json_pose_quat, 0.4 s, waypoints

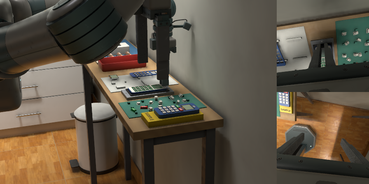R 417 -363 254, 0 0 -100, 0 -100 0, 128. L 627 130 36, 1 0 -100, -1 -100 0, 11. Camera 93 -1325 555, 27 90 -34, 95 -30 -3
{"right": {"position": [0.417, -0.363, 0.254], "rotation": [0.001, -1.000, 0.000, 0.001], "gripper": 0.128}, "left": {"position": [0.627, 0.130, 0.036], "rotation": [0.000, 1.000, -0.007, 0.003], "gripper": 0.011}}

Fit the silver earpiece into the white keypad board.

{"right": {"rotation": [0.001, -1.000, 0.001, 0.001]}, "left": {"position": [0.627, 0.131, 0.032], "rotation": [0.000, 1.000, -0.012, 0.003], "gripper": 0.009}}
